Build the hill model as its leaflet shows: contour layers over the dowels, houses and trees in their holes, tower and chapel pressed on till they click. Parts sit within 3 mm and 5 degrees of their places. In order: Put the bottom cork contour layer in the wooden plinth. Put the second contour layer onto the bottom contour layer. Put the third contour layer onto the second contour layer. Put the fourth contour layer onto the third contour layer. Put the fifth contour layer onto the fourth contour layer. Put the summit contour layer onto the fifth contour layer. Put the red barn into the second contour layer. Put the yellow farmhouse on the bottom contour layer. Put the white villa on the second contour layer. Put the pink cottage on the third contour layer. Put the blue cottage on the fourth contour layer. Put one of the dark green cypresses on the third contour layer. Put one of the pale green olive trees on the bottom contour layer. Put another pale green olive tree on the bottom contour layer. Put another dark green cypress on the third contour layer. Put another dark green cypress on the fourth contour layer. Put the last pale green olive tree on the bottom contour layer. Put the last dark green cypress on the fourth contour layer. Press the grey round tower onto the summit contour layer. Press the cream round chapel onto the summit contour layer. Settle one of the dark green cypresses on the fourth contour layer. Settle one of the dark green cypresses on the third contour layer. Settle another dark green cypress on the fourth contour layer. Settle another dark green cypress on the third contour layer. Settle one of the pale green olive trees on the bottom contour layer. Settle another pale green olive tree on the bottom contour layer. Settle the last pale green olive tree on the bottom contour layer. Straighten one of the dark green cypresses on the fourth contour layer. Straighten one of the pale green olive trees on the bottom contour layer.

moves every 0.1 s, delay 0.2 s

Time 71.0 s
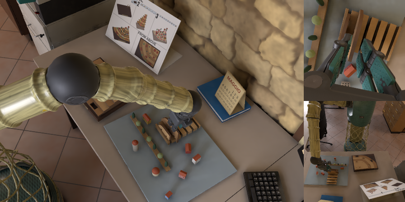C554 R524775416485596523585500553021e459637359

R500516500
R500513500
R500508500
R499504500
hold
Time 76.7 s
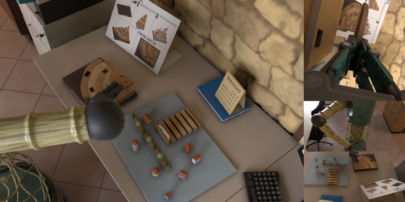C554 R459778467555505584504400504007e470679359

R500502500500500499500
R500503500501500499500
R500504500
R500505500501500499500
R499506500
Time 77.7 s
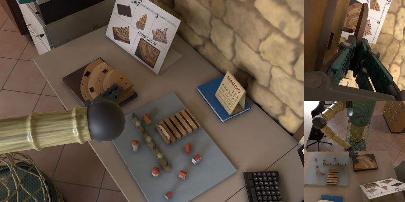C554 R459783467555503584502400502007e470683361

R499504500
R500504500
hold
hold
R499500500
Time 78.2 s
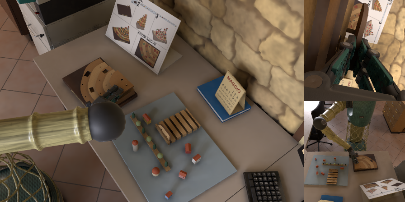C554 R459785467555503584502400502007e469685362

hold
hold
hold
R500500500499500501500
R500500500498500502500
R500499500498499503500
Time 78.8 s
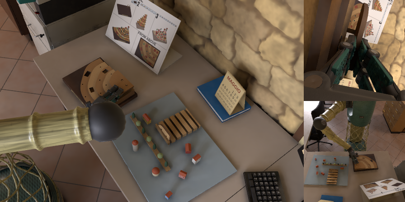C554 R459785467555504583503400503007e469685362

R500500500498500503500e501495494
R499500500
hold
hold
R499499500500499500510
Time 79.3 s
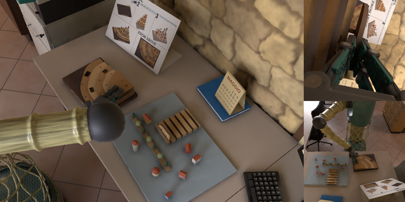C554 R459785467555508583506400505007e470683361

R499499500500499500505
hold
hold
hold
R497499498
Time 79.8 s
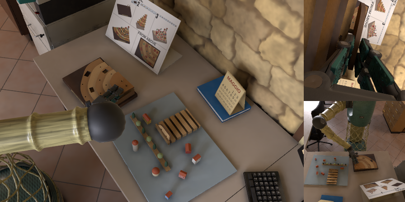C554 R459785467554508584506400505013e470683361

R493500494
R488500491
R486500489
R488500490
R491500493e501503495
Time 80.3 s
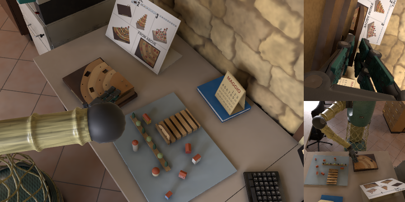C554 R455785463554508584506400505012e470683360

R495499497
hold
R500500500
hold
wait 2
R500500500
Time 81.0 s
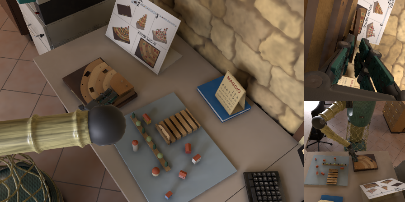C554 R453785461554508584506400505012e470684359

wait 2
R500497500498501502512
R500494499495501504500
R499489500493498507500
R498487500492495510500
R499486501492493511500e497460483
R500487502492492513500e495461482
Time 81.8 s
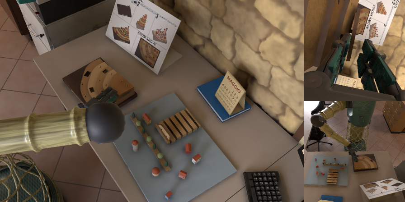C554 R452781461552519583514402513024e469673356

R502490503492491514500e494462482
R502492504492491514500e494467482
R503494506492491514500e494473485
R505496507491492515500e494478488
R507498508491494515500
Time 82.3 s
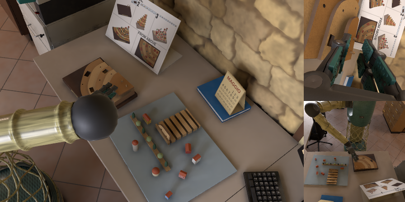C554 R453776463529544585535412533024e467655347

R507499509490496515500
R507498509489499514500
R507498510488501513500
R507498510487503512500
R506499509485505510500
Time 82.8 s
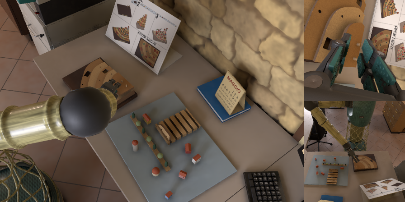C554 R457775467509565576555433551024e463644349

R506499508484506507500
R507498508484507505500
R506498508483507503500
R506499507483507502500
R507499507483507502500
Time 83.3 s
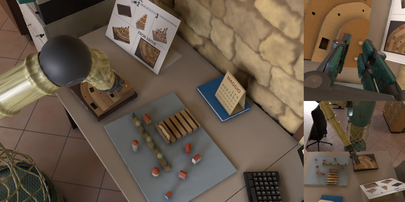C554 R460775471506583555568456559024e447623379

R507498507482506501500
R506499507482506501500
R506499508482505501500
R506500507482504502500
R507501507484504504500e468513545
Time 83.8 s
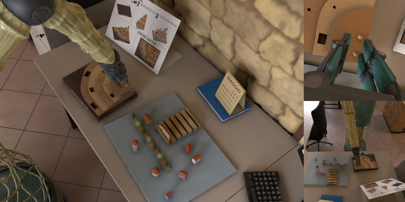C554 R464774475508597525576478561024e422616412

R506503506488503505500e483516530
R504505505492502505500e496516517
R502505503495501503500e501512509
R501505502497500502500e502508505
hold
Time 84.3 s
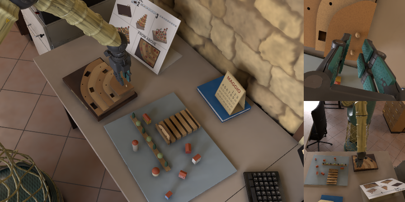C554 R467776478501600502580498560024e414623426

R500501500
hold
hold
R500502500
R500505500
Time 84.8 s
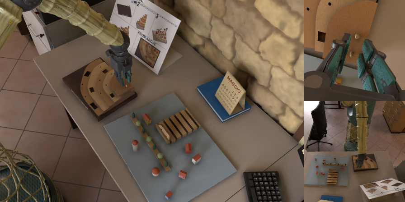C554 R467777478499600500580501560024e414624427

R500508499
R500509499
R500510500
R500510500
R500509500
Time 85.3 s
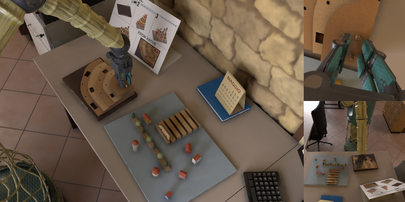C554 R467782478499600500580501560024e416627428

R500508501
R500507500
R499506500
hold
R499503500
